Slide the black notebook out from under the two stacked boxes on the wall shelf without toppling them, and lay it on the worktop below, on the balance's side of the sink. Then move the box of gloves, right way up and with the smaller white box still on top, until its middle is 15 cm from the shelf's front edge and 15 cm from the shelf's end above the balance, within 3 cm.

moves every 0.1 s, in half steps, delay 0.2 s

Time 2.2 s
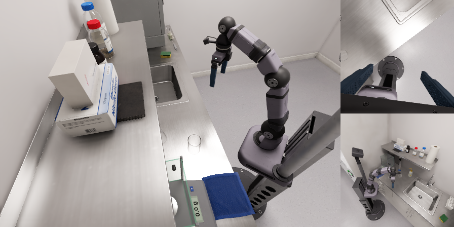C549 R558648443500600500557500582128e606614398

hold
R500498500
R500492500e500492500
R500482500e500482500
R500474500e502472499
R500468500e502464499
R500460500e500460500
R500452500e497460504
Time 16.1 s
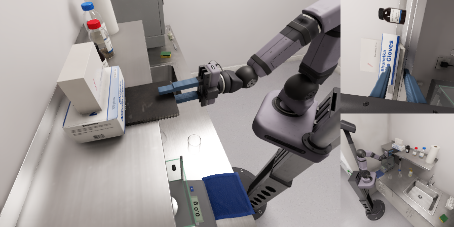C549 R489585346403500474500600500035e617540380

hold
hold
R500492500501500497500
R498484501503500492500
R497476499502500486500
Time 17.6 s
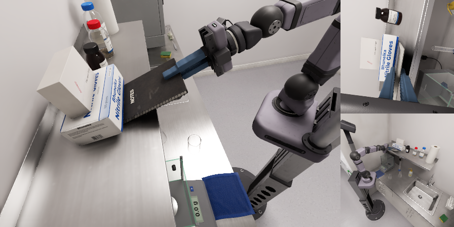C549 R496569348412541476540591508013e632541384

R530466507503500480500
R523476506502500490500
R511488503
hold
hold
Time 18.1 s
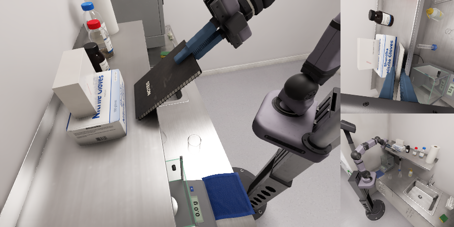C549 R505560351422559480558580511013e630541384

hold
R512488510499500498500
R528478524499500494500
R548472550503502487500
R561476570504504482500
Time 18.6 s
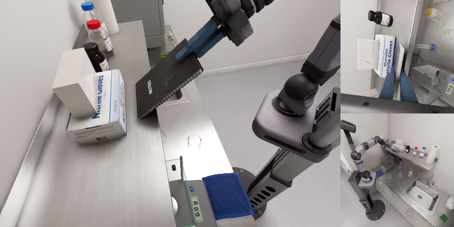C549 R506559352423561479560579511013e630541384

R550500584506506481500
R529530591506510481500
R500560583505512484500
R478582572506512490500
R468590561506514495500
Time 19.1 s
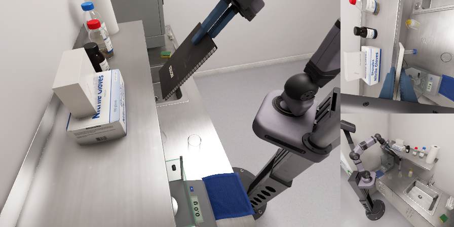C549 R518560372435574486574567510013e633541382

R469592554507514496500
R469592549506514499500
R469592549505514502500
R474594549505514504500
R476594550504514507500
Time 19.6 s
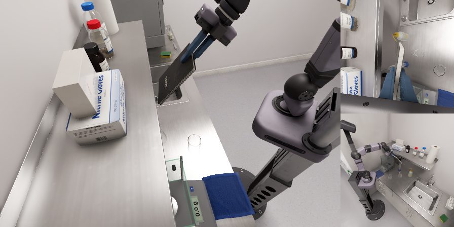C549 R509586388437578498577563504013e629540381

R482592552505516509500
R486592552505516509500
R492594549503514510500
R495596552503514510500
R500596552503514510500
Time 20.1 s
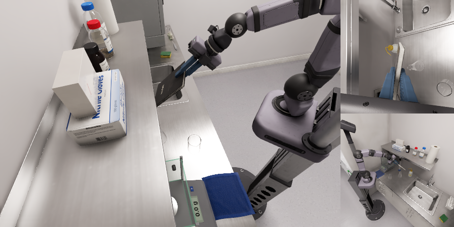C549 R503612402432573511573568496013e624540381

R503596550502514508500
R509594547500512509500
R513596543500510509500
R516598537497508508500
R520600530496508506500
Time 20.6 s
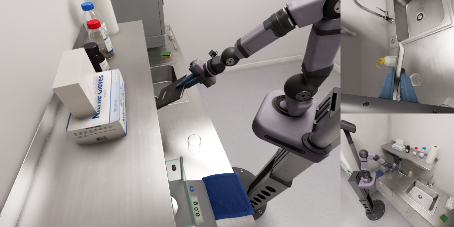C549 R503636415429567520567574489013e612541385

R523602522495506507500
R522602513495504507500
R523600506494504505500
R521594502494502505500
R516578501
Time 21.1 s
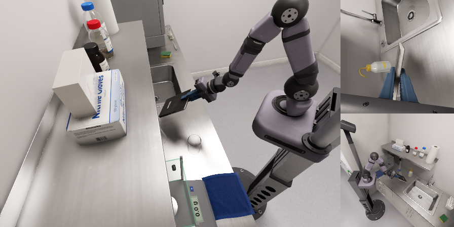C549 R509667422425562522560578482013e588550396

R510558502498500501500
R504534500
R502518499499500503510
R500508500499500503507
R502506499500500500518
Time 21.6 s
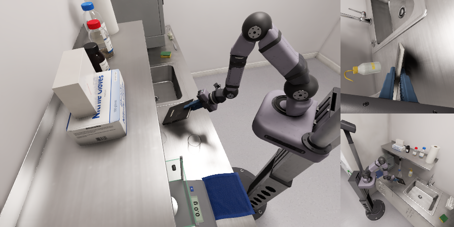C549 R512685423424562520559578480013e572564406

R507514496
R515526494500500500522
R523546493
R527562491500500500503
R525564492
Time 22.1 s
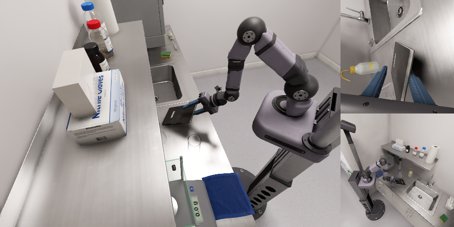C549 R514690422424561520558579480054e569568407

R527554491
R537532485
R549510482
R547500483
R538500487
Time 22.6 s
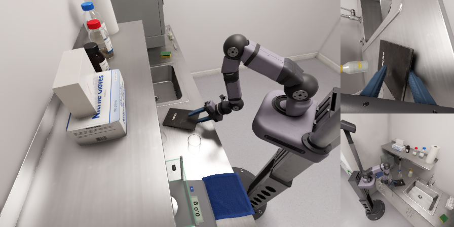C549 R523703419424561520558579480057e561585413

R521500494
hold
hold
R486488498501500502500
R470470498499498503500
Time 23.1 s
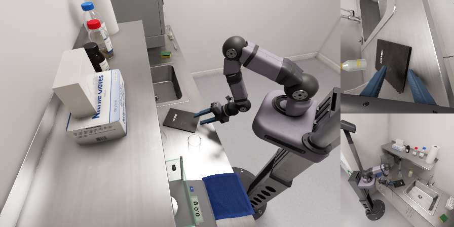C549 R530703416424562520558579479057e561588415

R453446495499496503500
R439428491500494504500
R435416486501492506500
R439410482501492506489
R446406478501492506500
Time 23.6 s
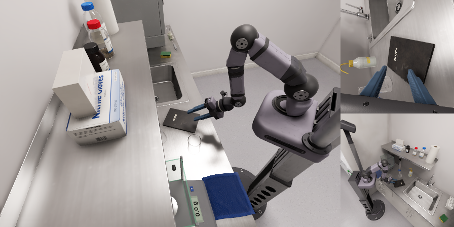C549 R520692415422559518557580481057e565575408

R452404473501492506489
R459402469501494506500
R463400467501494506489
R469400466501494506500
R474398466502494508490
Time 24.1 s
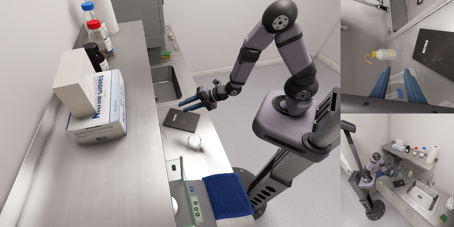C549 R505663408417554513553584486025e582553394

R479398464502492508500
R480398461500492509493
R481398463500494509500
R481398463502494508495
R481398463501492506500
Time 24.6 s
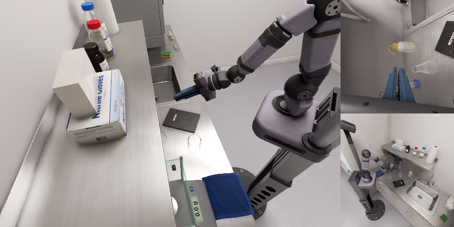C549 R498635398413548508547588490005e605542385

R481398463501492506500
R481400463502494508500
R480400461502494508500
R477398460499492507500
R475400459499492507500
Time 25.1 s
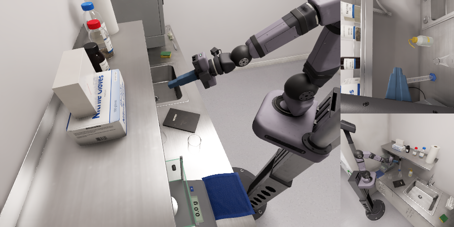C549 R494609389410543504542590494000e623540382

R471404456501492506500
R466404455501492506500
R460406453500492509500
R458410454500492509500
R456412453500490509500
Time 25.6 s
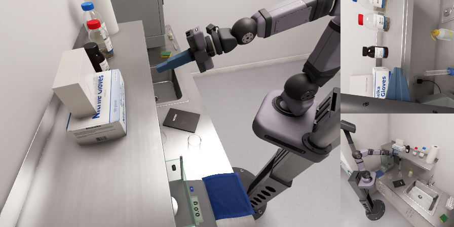C549 R485579376407536497537593497000e627540382

R452412450500490509500
R448414450500492509500
R445418450502492508500
R441422447502490508500
R435428443500490509500
